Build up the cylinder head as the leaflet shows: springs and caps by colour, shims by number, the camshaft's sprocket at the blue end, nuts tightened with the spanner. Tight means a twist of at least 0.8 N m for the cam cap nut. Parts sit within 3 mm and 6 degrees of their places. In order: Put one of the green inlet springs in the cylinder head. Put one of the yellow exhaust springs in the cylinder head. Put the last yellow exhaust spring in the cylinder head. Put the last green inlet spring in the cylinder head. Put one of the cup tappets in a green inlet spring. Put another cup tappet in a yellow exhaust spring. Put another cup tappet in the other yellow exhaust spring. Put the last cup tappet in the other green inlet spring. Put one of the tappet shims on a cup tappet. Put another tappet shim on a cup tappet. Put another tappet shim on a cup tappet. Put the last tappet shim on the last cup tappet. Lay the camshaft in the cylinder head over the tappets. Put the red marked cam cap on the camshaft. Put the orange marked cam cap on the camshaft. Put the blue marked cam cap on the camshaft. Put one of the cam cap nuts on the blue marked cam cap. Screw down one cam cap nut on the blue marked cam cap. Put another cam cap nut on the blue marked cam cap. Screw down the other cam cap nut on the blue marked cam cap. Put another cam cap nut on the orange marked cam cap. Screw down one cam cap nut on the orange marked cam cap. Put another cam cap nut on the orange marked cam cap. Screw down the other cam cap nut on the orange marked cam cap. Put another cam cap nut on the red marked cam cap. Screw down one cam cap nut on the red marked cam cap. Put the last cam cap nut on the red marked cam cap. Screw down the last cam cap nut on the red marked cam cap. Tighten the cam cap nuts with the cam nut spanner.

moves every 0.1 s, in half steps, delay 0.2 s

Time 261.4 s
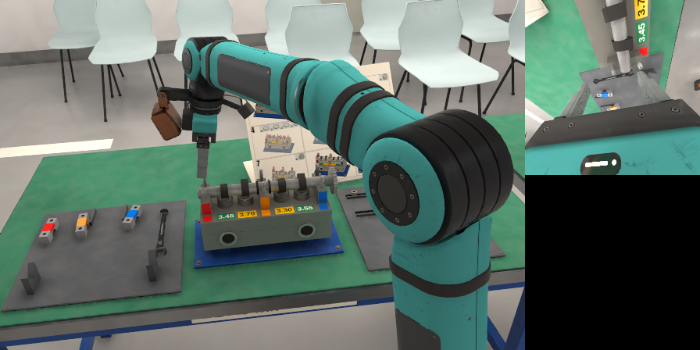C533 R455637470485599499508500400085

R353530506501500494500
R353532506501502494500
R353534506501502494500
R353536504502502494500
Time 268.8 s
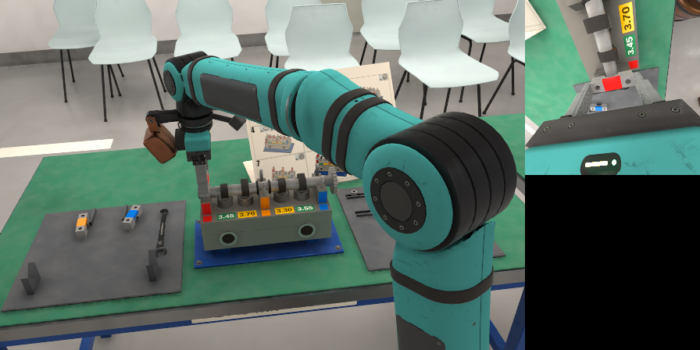C533 R464643463500600500510500400072

hold
R502498498
hold
hold
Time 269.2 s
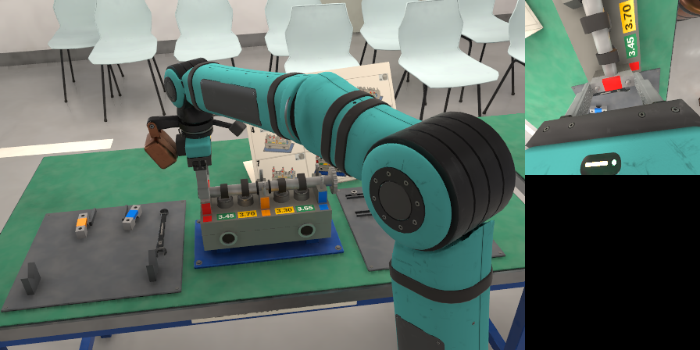C533 R464645463500600500510500400072

R502496498500500500512
hold
hold
hold
hold
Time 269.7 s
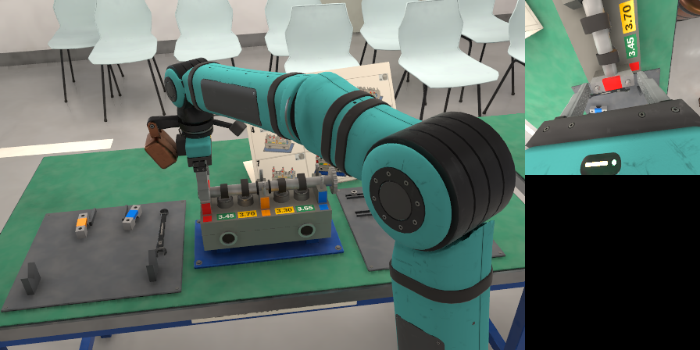C533 R464645463500600500510500400084

hold
R500478498
R494458499
R467454505500498500500
R439468510
R402494518
R377514523500496500500
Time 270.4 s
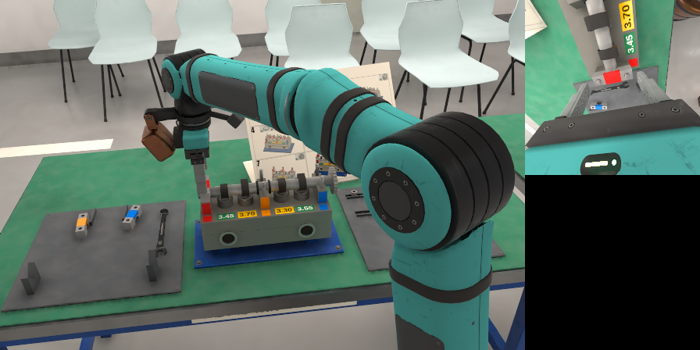C533 R460639463500600500511500401084

R363528523
R360536524500496500500
R362542523500496500500
R362546525500496502500
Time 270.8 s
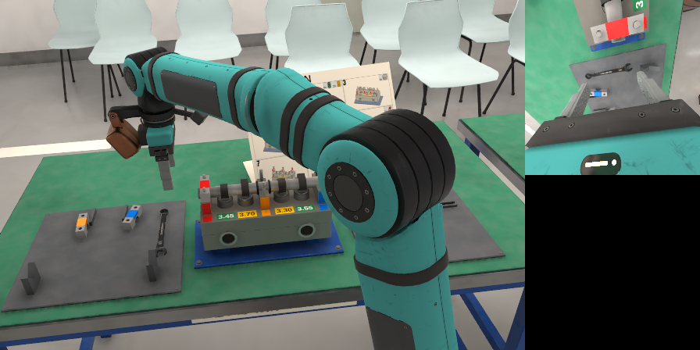C533 R438642468500600500513500401084

R363550526502494502500
R363552525
R365558524500496502500
R371562524500496502500
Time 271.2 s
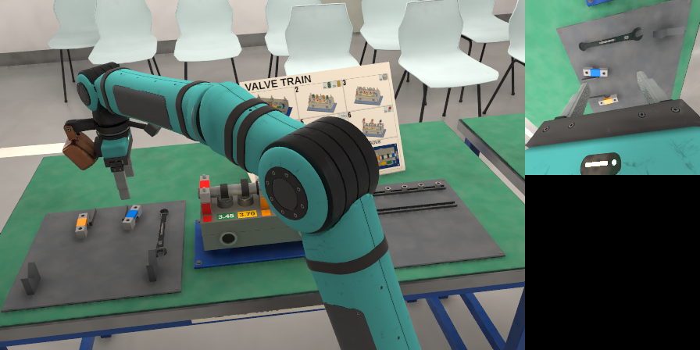C533 R413651472501600500515500401084

R385566520
R406564516502496500500
R437554509
R466540506
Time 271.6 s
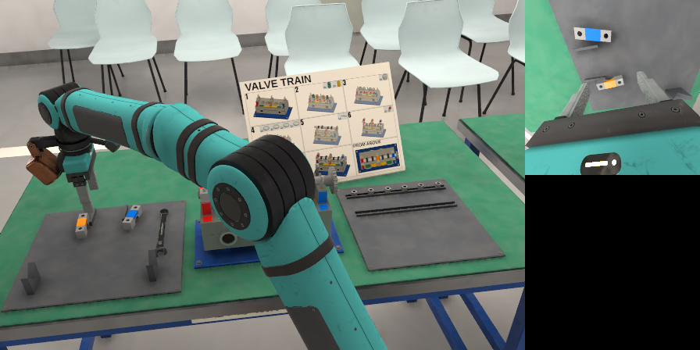C533 R390663477500600500517500402084

R489520502
R498506500500500502500
hold
hold
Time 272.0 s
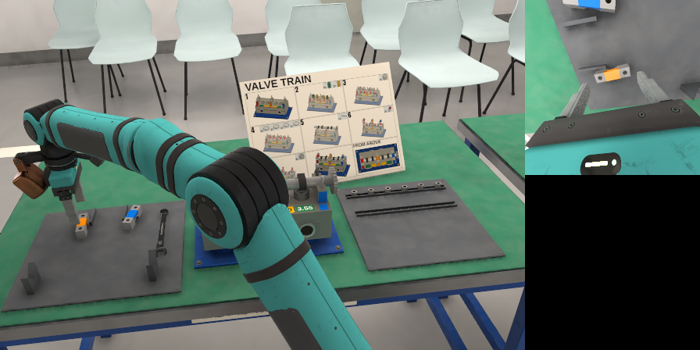C533 R384670478501600500518500402084

hold
R502512498
R502528498
R502538498
